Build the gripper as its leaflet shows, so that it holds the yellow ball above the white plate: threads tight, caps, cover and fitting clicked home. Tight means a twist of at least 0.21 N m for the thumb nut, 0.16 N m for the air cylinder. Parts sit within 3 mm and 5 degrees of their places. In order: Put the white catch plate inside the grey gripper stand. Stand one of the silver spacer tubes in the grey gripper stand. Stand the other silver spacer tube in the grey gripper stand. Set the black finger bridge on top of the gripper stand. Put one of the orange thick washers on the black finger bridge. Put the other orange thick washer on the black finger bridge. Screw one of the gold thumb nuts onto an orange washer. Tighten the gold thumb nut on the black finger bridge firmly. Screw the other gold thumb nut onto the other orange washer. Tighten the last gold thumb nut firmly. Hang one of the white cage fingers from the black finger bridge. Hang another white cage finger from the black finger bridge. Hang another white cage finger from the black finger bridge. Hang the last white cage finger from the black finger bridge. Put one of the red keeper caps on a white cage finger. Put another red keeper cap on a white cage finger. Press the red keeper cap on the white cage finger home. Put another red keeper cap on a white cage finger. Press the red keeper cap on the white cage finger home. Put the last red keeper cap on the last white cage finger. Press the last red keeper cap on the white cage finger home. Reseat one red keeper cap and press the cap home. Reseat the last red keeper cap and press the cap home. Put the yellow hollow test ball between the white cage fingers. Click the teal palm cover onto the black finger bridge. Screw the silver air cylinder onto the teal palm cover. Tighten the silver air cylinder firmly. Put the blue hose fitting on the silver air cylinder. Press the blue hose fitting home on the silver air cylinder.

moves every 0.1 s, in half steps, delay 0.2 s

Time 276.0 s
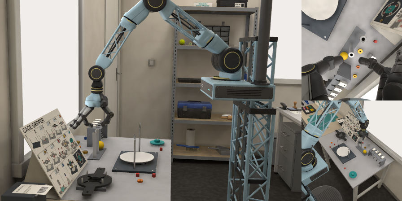C509 R434606695501600500411501454038t500467658i530625657m500529660r470622659e503443701

Rt500503497r500503497
R502512499
R506530498
R506542498t500503499
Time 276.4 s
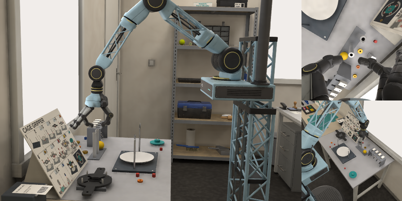C509 R434606695501600500411500454039t500465659i530624657m500528660r470621660e503444701

R502544499r500505496
R500542500
R500542500
R501534502t500501500r500501499
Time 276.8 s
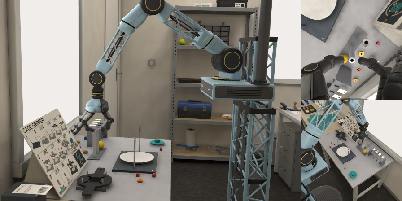C509 R435615694501600500411501454036t500468658i530624657m500528660r470623659e499450700

R501522502
R500510500
R500504500
hold
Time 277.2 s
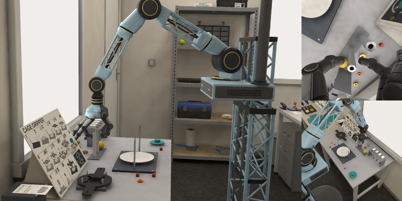C509 R435621694501600500411501454036t500469658i530624657m500528660r470625657e497454700

hold
hold
Rt500504500m500496500
Rt500508500m500493500
Rt500511500m500490500
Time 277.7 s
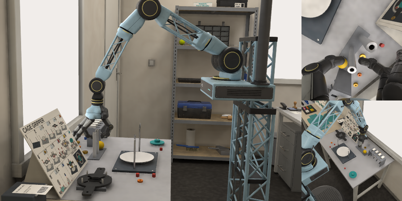C509 R435621694501600500411500454034t500470658i530625657m500528660r470625657e497454700

Rt500510499m500489500
Rt500509500m500495500
Rt500497499m500499499
Rt500502496i500496503m500489493r500496503
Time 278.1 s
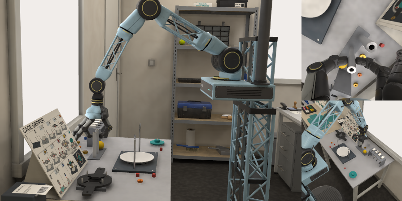C509 R435621694501600500411500454015t500479659i530625657m500519661r470625657e497454700

Rt500508493i500494505m500479487r500493506
Rt500513491i500492506m500476485r500493506
Ri500492506m500478487r500492506
Rt500515493i500492506m500476487r500492506
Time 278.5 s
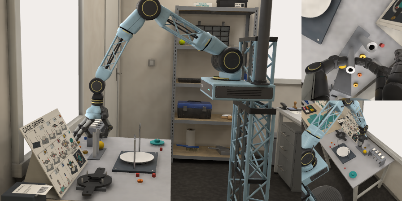C509 R434621694501600500411500454013t500479656i530619661m500516658r470619662e497454700

Ri500492505r500492506
Ri500492505m500476486r500492505
Rt500514492i500492505m500475485r500492505
Ri500494504r500493504
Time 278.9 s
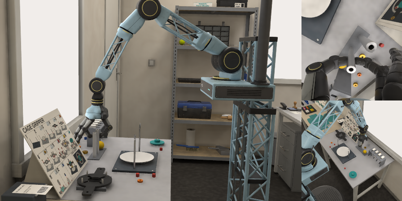C509 R434621694500600500411500454013t500480657i530609668m500516659r470609669e497454701

Ri500494504r500492504
Ri500493504
R503488500i500493504r500494503
R503472500i500493503r500495502
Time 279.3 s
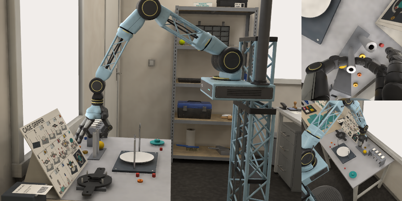C509 R434621694500600499411500454013t500480657i530601673m500516659r470600674e497454701

R501448502
R501430502
R510408503
R524390502
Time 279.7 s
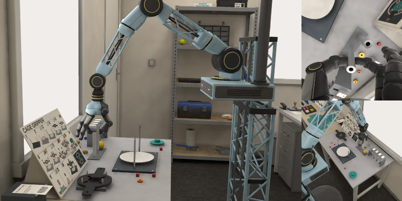C509 R435611694500600499411500454012t500480657i530594676m500516659r470595676e501446701

R545386503
R568396506
R587410508t500513493m500476485
R599422510
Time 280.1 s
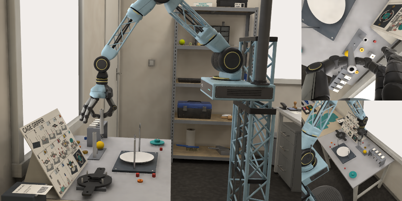C509 R444589695500600500411500454012t500480657i530594676m500516659r470595676e516428703

R608432512
R614442513
R619452514
R621462513
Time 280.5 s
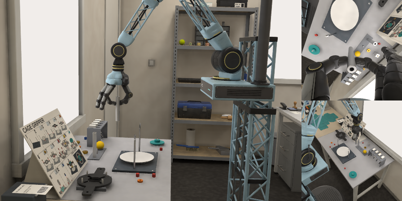C509 R466574697499600500411499454012t500479657i530594676m500516659r470595676e536411706

R604480510
R577496508
R545504506
R517504502
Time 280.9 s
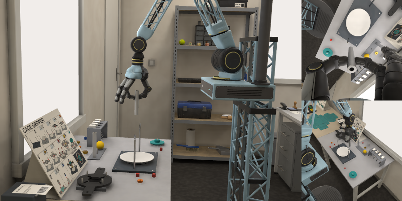C509 R488569700500600500411499453012t500479657i530594676m500516659r470595676e551402709

hold
hold
R498516501496502501500
R497532502491502502500e472514509
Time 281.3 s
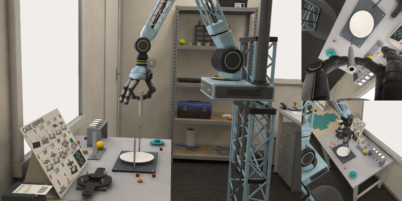C509 R490569700500600500411500454012t500479657i530594676m500516659r470595676e552402709

R497542502
R498540501
R502532499
R502524499498500501500
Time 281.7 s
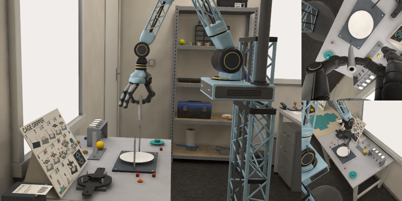C509 R489577700500600496411498454012t500479657i530594676m500516659r470595676e544406710

R500514500
hold
hold
hold
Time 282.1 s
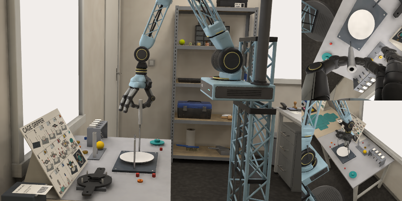C509 R489581700500600495411498454012t500479657i530594676m500516659r470595676e541407710

R501536502
R500572500
R500590500
R500588500
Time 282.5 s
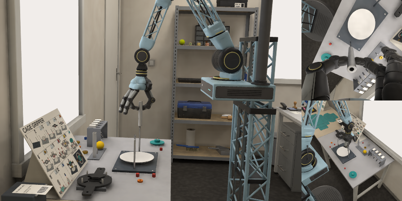C509 R489588700500600495411498454012t500479657i530594676m500516659r470595676e534412710

R501586502
R500588500
R500588500
R500582500
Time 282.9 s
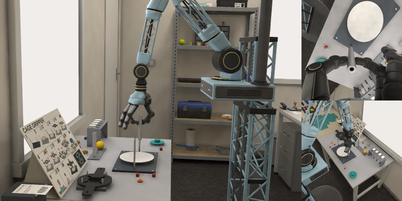C509 R489607700500600495411498454012t500479657i530594676m500516659r470595676e518425709

R501556502
R500526500
R500506500
hold
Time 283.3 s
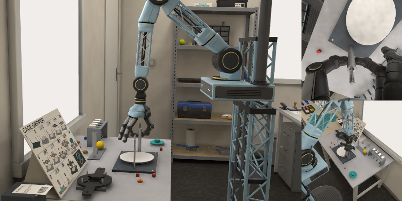C509 R489620700500600495411498454012t500479657i530594676m500516659r470595676e508436710

hold
Rt500506497m500487493
Rt500501500m500499500
Rt500499500m500500501
Rm500501500
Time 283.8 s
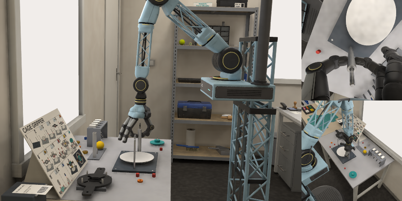C509 R489620700499600495411497454014t500479657i530594676m500517660r470595676e507436710

Rt500499499
Rt500499500i500502499m500501499r500502499
Rt500495500i500504498m500505499r500504498
Rt500490502i500517491m500511500r500515492
Rt500490501i500520489m500511500r500517491
Rt500495500i500516490m500506500r500516490
Rt500499500i500513491r500514490
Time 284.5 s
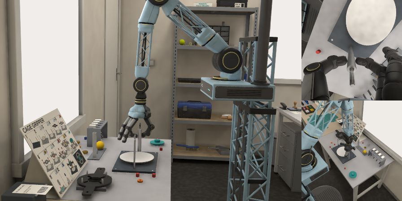C509 R489620700499600495411497454029t500472658i530605671m500525660r470604671e507436710

Ri500510492r500511491
Ri500507494r500508494
Rr500504496
Ri500502498r500502498
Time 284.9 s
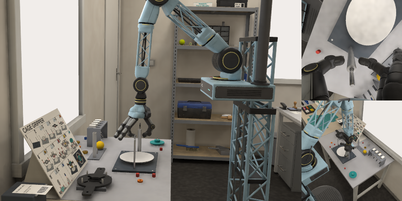C509 R489620700499600495411497454036t500469658i530622660m500528660r470621660e507436710

Rm500500501
hold
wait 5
R500482500
R500464500
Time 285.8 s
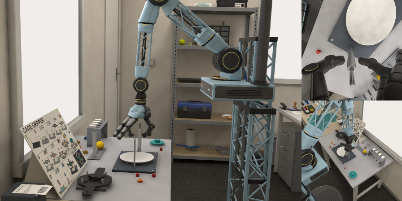C509 R489620700499600495411497454036t500469658i530624657m500529660r470624657e507436710

R503444500
R500430500
R485410494500504500500
R463404485502510499500
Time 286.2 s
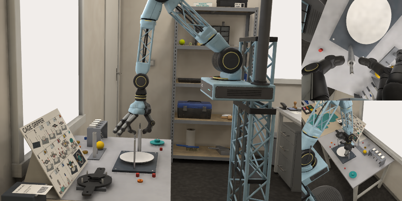C509 R489611700499600495411497454036t500469658i530624657m500528660r470624657e516427710

R431424473502518499500
R401456463502526499500
R384482458503530498500
R382496455503530498500
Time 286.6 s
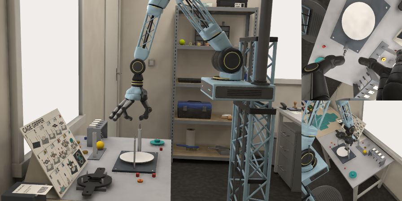C509 R479594696499600496407497463036t500469658i530624657m500528660r470624657e526419704

R383508454502532499500e460554435
R384518458503532500500e453562440
R387532458503530500500e447572448
R395544462501526502500e445580454
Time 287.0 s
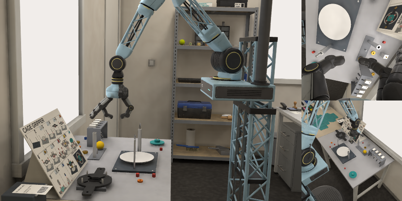C509 R454594687500600498401500486036t500469658i530624657m500528660r470624657e518430691

R425552475501520502500
R458550485500512503500
R484530495
R496510501
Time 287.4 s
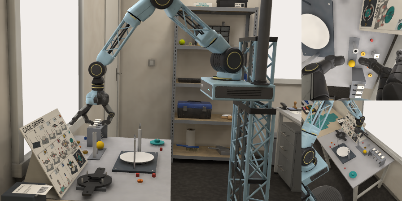C509 R435603680501600500400501503036t500469658i530624657m500528660r470624657e508445683

hold
R502500499500500500500
hold
hold
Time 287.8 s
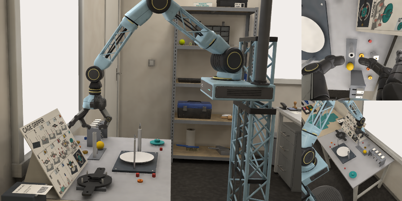C509 R434605680500600499400500504036t500469658i530624657m500528660r470624657e507446683

R501518502
R502534499
R500544500
R499542498
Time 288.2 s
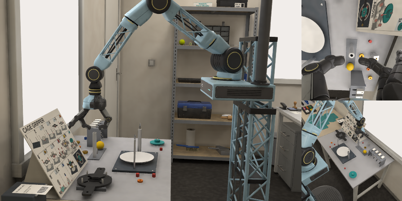C509 R434608680501600499400501505036t500469658i530624657m500528660r470624657e505448683

R503542500
R500540500
R500530500
R500518500
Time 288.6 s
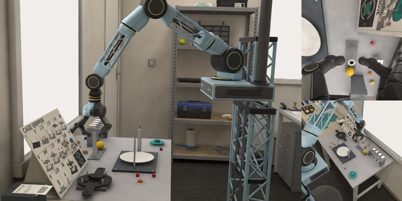C509 R434617679501600500400501504036t500469658i530624657m500528660r470624657e501454682

hold
hold
hold
Rt500504500m500496500
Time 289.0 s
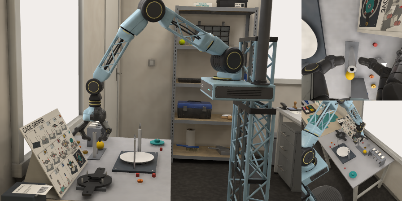C509 R434621679501600499400501504036t500469658i530624657m500528660r470624657e501456682

Rt500507500m500493500
Rt500510500m500490500
Rt500510500m500489500
Rt500509500m500494500
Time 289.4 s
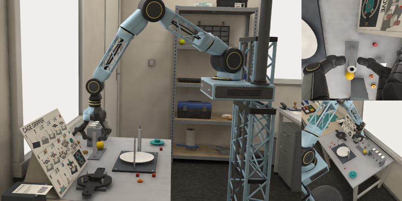C509 R434621679500600499400500505024t500475658i530624657m500522661r470624657e501456682

Rt500501500m500499499
Rt500501497i500497503m500489494r500497503
Rt500506493i500495505m500479487r500494505
Rt500512491i500493506m500473483r500493506
